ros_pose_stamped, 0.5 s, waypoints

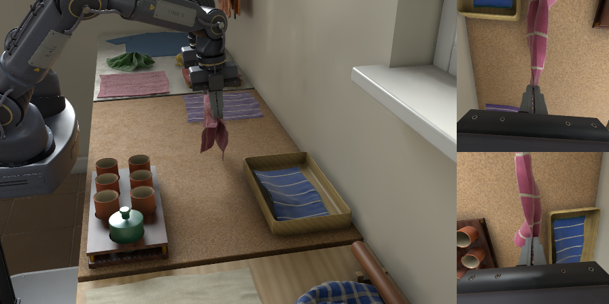R 542 -184 183, 7 -1 -100, 100 0 7, 2. L 543 -5 182, 7 0 -100, -100 0 -7, 2. Base. Camera 357 -1352 676, 16 88 -45, 98 -18 -1
right_pose: {position: {x: 0.5424, y: -0.1843, z: 0.1831}, orientation: {x: 0.705, y: 0.708, z: 0.022, w: 0.028}}
right_gripper: {position: 0.0021}
left_pose: {position: {x: 0.5428, y: -0.0054, z: 0.1822}, orientation: {x: -0.708, y: 0.705, z: -0.024, w: 0.023}}
left_gripper: {position: 0.0021}
base: {forward: 0.0000, left: 0.0000, turn_left: 0.000}

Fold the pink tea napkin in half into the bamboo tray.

right_pose: {position: {x: 0.5427, y: -0.1875, z: 0.1824}, orientation: {x: 0.706, y: 0.708, z: 0.024, w: 0.027}}
right_gripper: {position: 0.0046}
left_pose: {position: {x: 0.5431, y: -0.0085, z: 0.1815}, orientation: {x: -0.708, y: 0.705, z: -0.023, w: 0.025}}
left_gripper: {position: 0.0044}
base: {forward: 0.0009, left: -0.1290, turn_left: -0.001}
